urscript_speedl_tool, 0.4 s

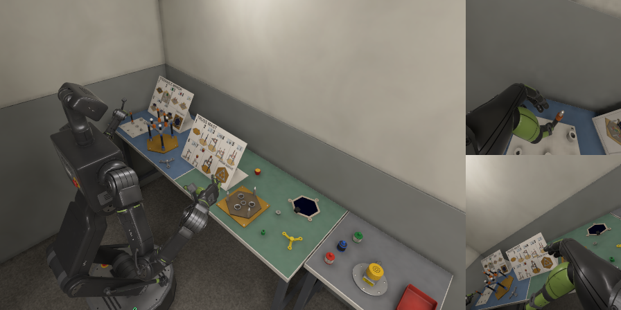R -96 764 770, -48 31 82, 86 0 51, 96, tips 15 -12 123, 21 106 124, 4 106 125, -13 107 122, -28 104 102. L -718 1034 1711, 28 62 74, 93 0 -36, 28, tips 15 -26 124, 23 -68 126, 6 -69 126, -10 -40 66, -21 -39 59. Base. Camera 1141, 3 63 78, 100 -4 0

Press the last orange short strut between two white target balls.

speedl(in_tool([-0.001, 0.000, -0.001, 0.00, 0.00, 0.00]), a=5) # right
rq_move(0) # right
set_thumb([0.000, 0.000, 0.000]) # right
set_index([0.000, 0.000, 0.000]) # right
set_middle([0.000, 0.000, 0.000]) # right
set_ring([0.000, 0.000, 0.000]) # right
set_little([0.000, 0.000, 0.000]) # right
speedl(in_tool([0.004, 0.000, 0.026, 0.00, 0.00, 0.00]), a=5) # left
rq_move(180) # left
set_thumb([0.000, 0.000, 0.000]) # left
set_index([0.000, 0.000, 0.000]) # left
set_middle([0.000, 0.000, 0.000]) # left
set_ring([0.000, 0.000, 0.000]) # left
set_little([0.000, 0.000, 0.000]) # left
set_base([0.000, 0.000, 0.000])
